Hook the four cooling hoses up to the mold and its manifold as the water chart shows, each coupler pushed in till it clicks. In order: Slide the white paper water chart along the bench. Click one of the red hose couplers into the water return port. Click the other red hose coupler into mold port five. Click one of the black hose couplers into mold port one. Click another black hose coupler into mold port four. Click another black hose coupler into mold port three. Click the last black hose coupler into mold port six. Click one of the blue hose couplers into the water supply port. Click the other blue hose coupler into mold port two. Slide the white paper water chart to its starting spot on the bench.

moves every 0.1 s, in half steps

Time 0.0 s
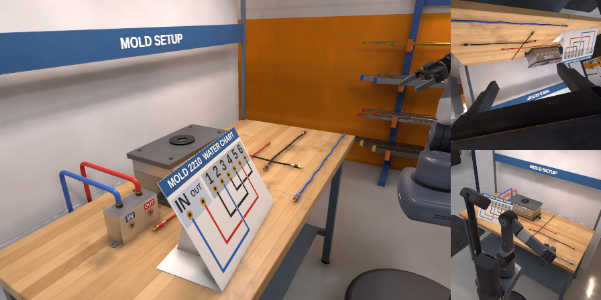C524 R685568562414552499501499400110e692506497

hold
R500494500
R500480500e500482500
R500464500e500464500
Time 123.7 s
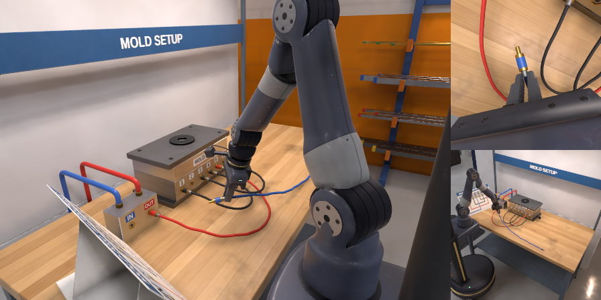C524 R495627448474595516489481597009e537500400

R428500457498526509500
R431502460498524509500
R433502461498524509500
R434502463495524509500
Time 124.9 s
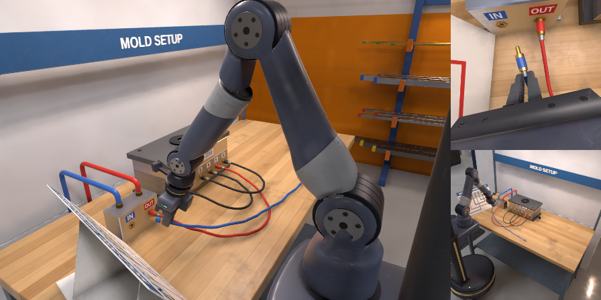C524 R455630426467592521537492593009e515506391

R443514468495520509500
R446516470493518507500
R452518476495516506500
R464516484496512504500
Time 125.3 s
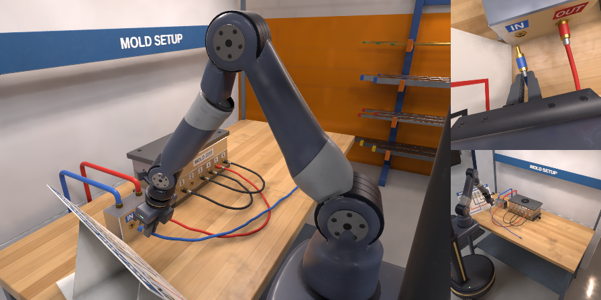C524 R441635419465591522550498586009e506510389

R474514490496508504500
R487508496
hold
hold
hold
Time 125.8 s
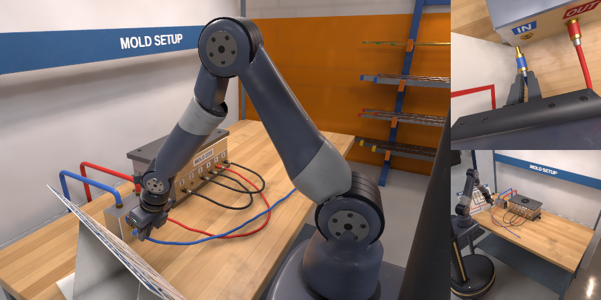C524 R439636418465591521552501585009e503512389

hold
hold
R504498501
hold
R504498501
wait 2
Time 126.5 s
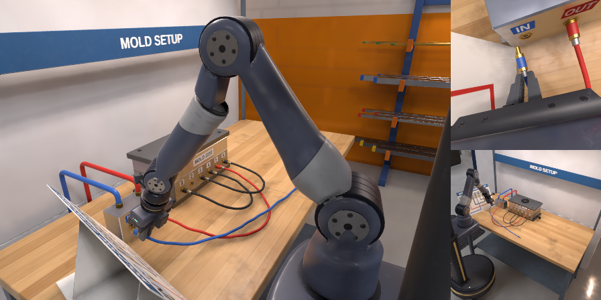C524 R439636418465591521552501585009e503512389

R503500511500502500500
R504502522
R504502525
R504500520
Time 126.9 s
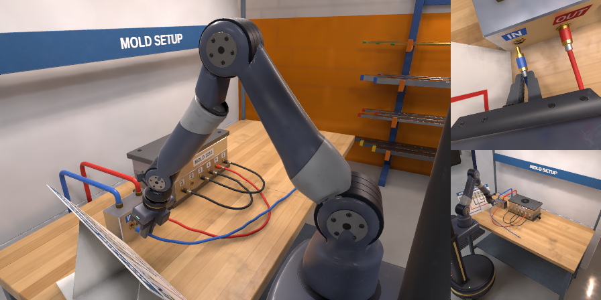C524 R440637422465591521553501585009e503513391

R501498514
R496498507
R493500505
R493500505
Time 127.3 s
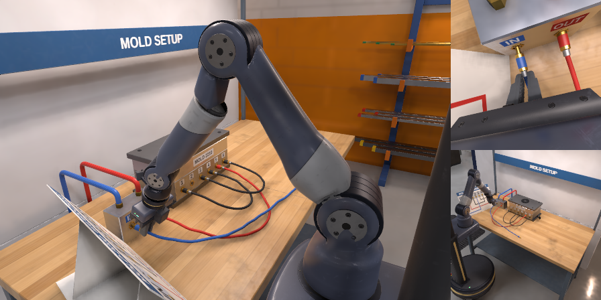C524 R438637424465591522553500585009e503513392

R495498506
R495496506501500501500
hold
hold
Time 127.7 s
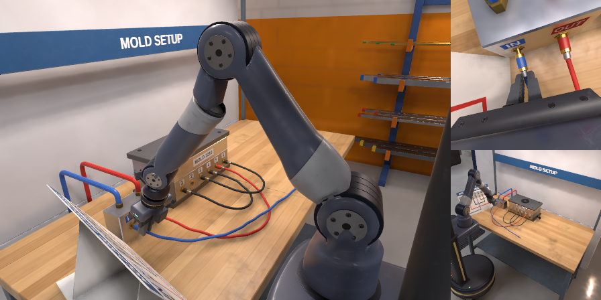C524 R438637425465591522553500585009e502514393

R497496503
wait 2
R492496506
R485496511502502504500
R481494512
R481494512503500505500
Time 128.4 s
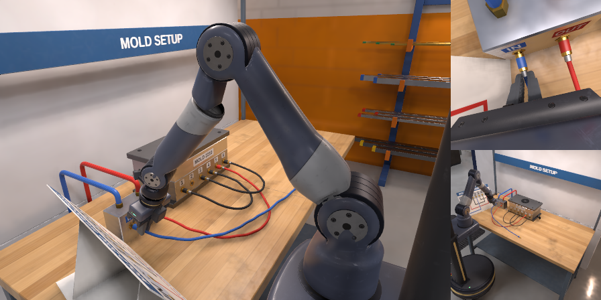C524 R437637425465591522553500585009e502515393

R478494515
R477494517505500507500
R480494514
hold
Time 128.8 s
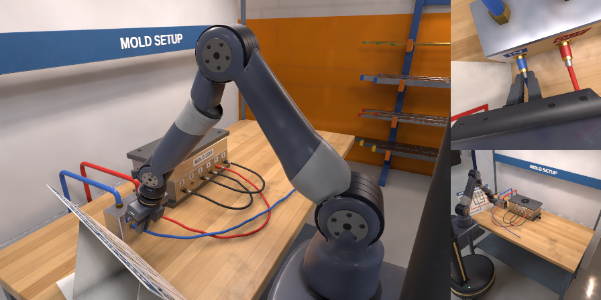C524 R435637426465591522553500585010e501515393

R492496506502500504500
R499498501500500503500
R504498498499500501500
R507500495
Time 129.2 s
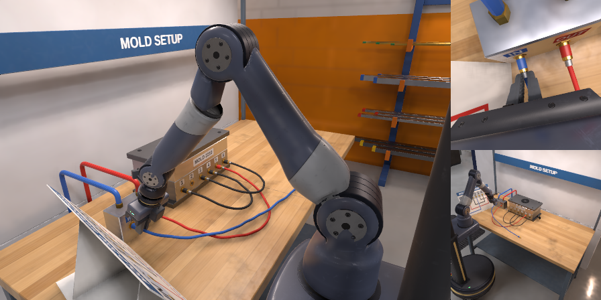C524 R435637426464591522553500585009e501515393

R508500497
R508498497500500497500
hold
hold
R504500498
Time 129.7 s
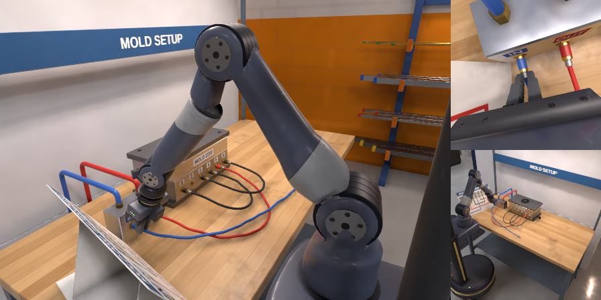C524 R435637426464591522553500585009e501515393

R503500500499500499524
hold
hold
hold
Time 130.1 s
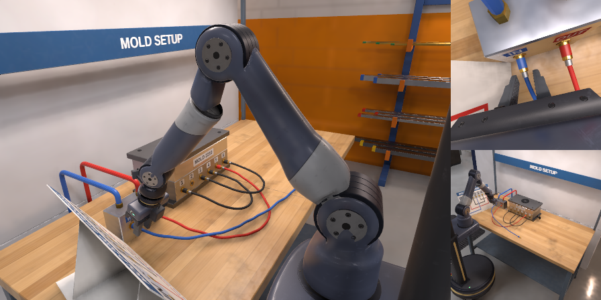C524 R435637426465591522553500585033e501515393

hold
hold
R503494500
R508478497500502500500
R520460496499506501500
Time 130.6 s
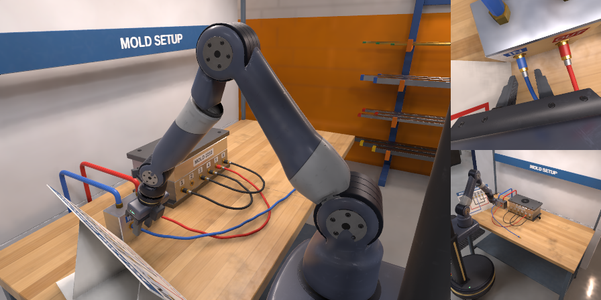C524 R436635426465591522554500584033e503514393

R536450502496516502500
R554452511490526502500
R574472528489532501500
R586496542492534500500
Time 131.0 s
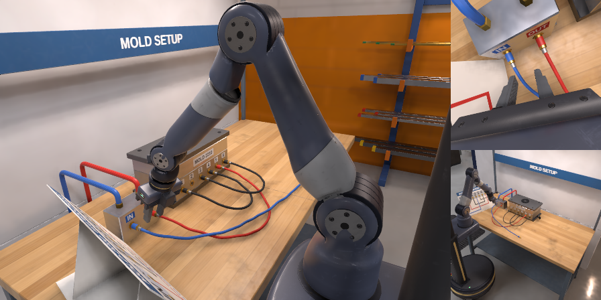C524 R447627429468592522567506574033e513507391

R592512550493534499500
R595518556493532499500
R594522560494532500500
R596522561496532499500
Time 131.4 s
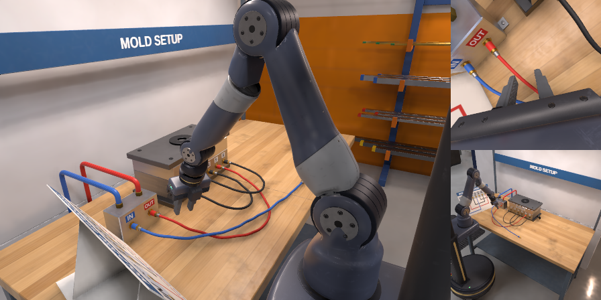C524 R467630441473593525583509555033e520505397

R596518561497530497500
R594514560497530497500
R594510560497532497500
R596506561499534499500
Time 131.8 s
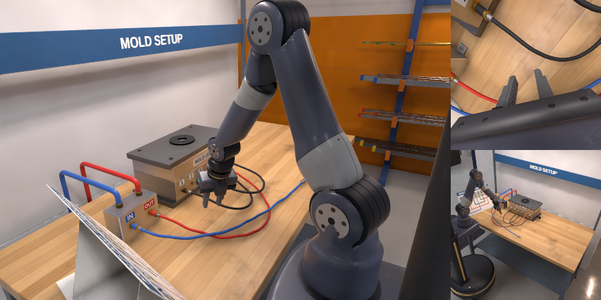C524 R487634454480594527594510534033e526505405

R597502563499534499500
R597500563498532496500
R596500564498532496500
R594500563500534497500
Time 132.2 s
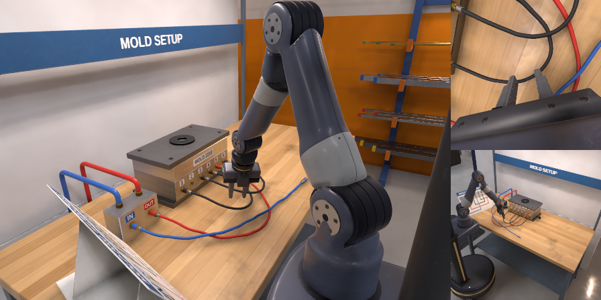C524 R508634468489595529599509510033e534506411

R596498564501534496500
R596496564501534496500
R596496564503534494500
R594496563503532494500
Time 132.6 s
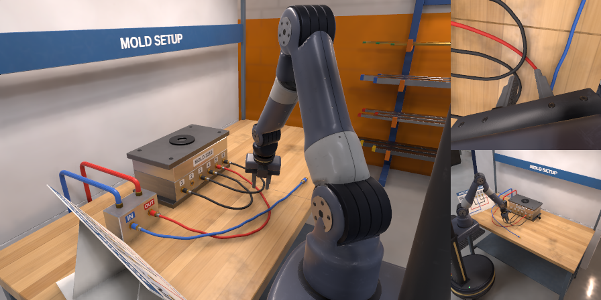C524 R526634480497595531599507487033e542508418

R593496564503532494500
R594496566503534494500
R591496563504532493500
R590496559504532493500
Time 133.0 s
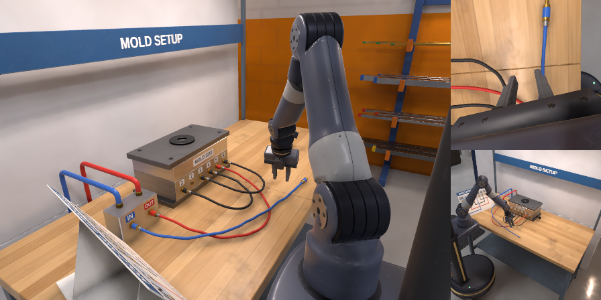C524 R549633495510594531592503461033e550511424

R581498554504528493500
R571500550505526494500
R558504541505522494500
R547508531504516493500
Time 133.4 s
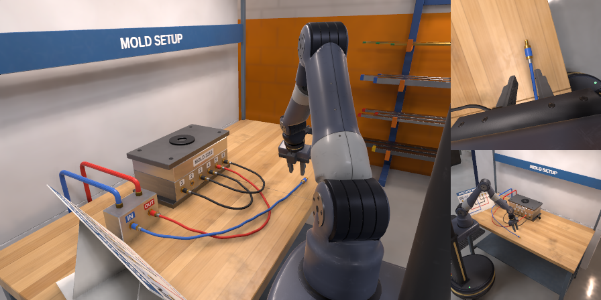C524 R565634505520593531583501444033e555516430

R531514522503512494500
R519516515
R510510507501504499500
hold
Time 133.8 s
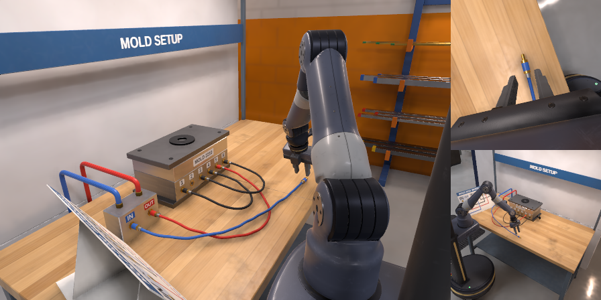C524 R571637509524592530579500439033e556520434

hold
hold
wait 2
R497500497
hold
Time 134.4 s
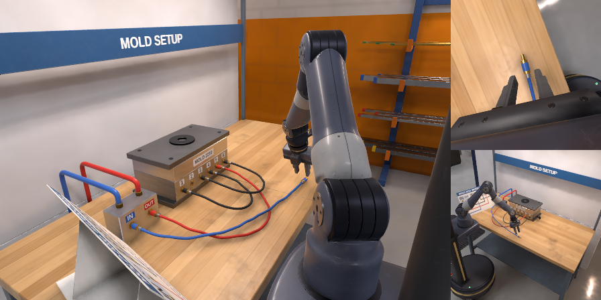C524 R570637509524592531579500438033e556520434

R498498496
R500498497
hold
R500502500500500500496
